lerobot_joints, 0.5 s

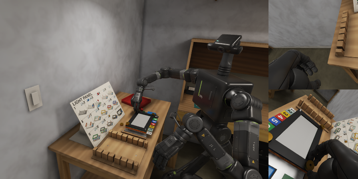R joints 68 66 -79 103 97 -48 -31, 447 -251 58, 1 1 -100, 50 86 1, 17, tips 11 30 124, 24 65 125, 6 59 125, -10 43 56, -22 42 51. L joints 23 40 -6 125 29 -104 36, 433 320 124, 0 0 -100, -97 -24 0, 18, tips 15 -30 125, 21 -63 125, 4 -64 126, -13 -64 121, -27 -65 109. Torso joints 358. Base. Camera 651 786 656, -15 -92 -37, -99 14 6
{"right_j1.pos": 67.6, "right_j2.pos": 66.0, "right_j3.pos": -79.0, "right_j4.pos": 103.1, "right_j5.pos": 97.1, "right_j6.pos": -48.2, "right_j7.pos": -31.1, "right_grip.pos": 18, "right_thumb_x.pos": 11.4, "right_thumb_y.pos": 29.6, "right_thumb_z.pos": 123.5, "right_index_x.pos": 24.5, "right_index_y.pos": 64.6, "right_index_z.pos": 125.1, "right_middle_x.pos": 5.8, "right_middle_y.pos": 59.2, "right_middle_z.pos": 124.7, "right_ring_x.pos": -9.9, "right_ring_y.pos": 43.1, "right_ring_z.pos": 56.2, "right_little_x.pos": -21.8, "right_little_y.pos": 41.7, "right_little_z.pos": 51.1, "left_j1.pos": 23.1, "left_j2.pos": 39.8, "left_j3.pos": -6.1, "left_j4.pos": 124.8, "left_j5.pos": 29.5, "left_j6.pos": -104.0, "left_j7.pos": 35.6, "left_grip.pos": 19, "left_thumb_x.pos": 15.5, "left_thumb_y.pos": -30.5, "left_thumb_z.pos": 124.6, "left_index_x.pos": 21.2, "left_index_y.pos": -63.1, "left_index_z.pos": 125.3, "left_middle_x.pos": 3.5, "left_middle_y.pos": -63.8, "left_middle_z.pos": 125.7, "left_ring_x.pos": -12.7, "left_ring_y.pos": -64.2, "left_ring_z.pos": 121.3, "left_little_x.pos": -27.3, "left_little_y.pos": -65.4, "left_little_z.pos": 109.3, "t1.pos": 358.1, "forward.pos": 0.0, "left.pos": 0.0, "turn_left.pos": 0.0}

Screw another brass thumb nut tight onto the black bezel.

{"right_j1.pos": 71.8, "right_j2.pos": 62.3, "right_j3.pos": -77.9, "right_j4.pos": 102.7, "right_j5.pos": 92.9, "right_j6.pos": -52.0, "right_j7.pos": -20.8, "right_grip.pos": 39, "right_thumb_x.pos": 14.2, "right_thumb_y.pos": 20.6, "right_thumb_z.pos": 123.6, "right_index_x.pos": 24.0, "right_index_y.pos": 74.3, "right_index_z.pos": 125.2, "right_middle_x.pos": 5.8, "right_middle_y.pos": 74.1, "right_middle_z.pos": 124.9, "right_ring_x.pos": -9.9, "right_ring_y.pos": 41.5, "right_ring_z.pos": 60.4, "right_little_x.pos": -21.3, "right_little_y.pos": 40.0, "right_little_z.pos": 54.2, "left_j1.pos": 23.1, "left_j2.pos": 39.8, "left_j3.pos": -6.1, "left_j4.pos": 124.7, "left_j5.pos": 29.5, "left_j6.pos": -103.9, "left_j7.pos": 35.6, "left_grip.pos": 19, "left_thumb_x.pos": 15.5, "left_thumb_y.pos": -30.6, "left_thumb_z.pos": 124.6, "left_index_x.pos": 21.2, "left_index_y.pos": -63.2, "left_index_z.pos": 125.3, "left_middle_x.pos": 3.5, "left_middle_y.pos": -63.2, "left_middle_z.pos": 125.7, "left_ring_x.pos": -12.7, "left_ring_y.pos": -64.2, "left_ring_z.pos": 121.3, "left_little_x.pos": -27.2, "left_little_y.pos": -65.0, "left_little_z.pos": 109.2, "t1.pos": 358.2, "forward.pos": 0.1, "left.pos": 0.0, "turn_left.pos": 0.0}
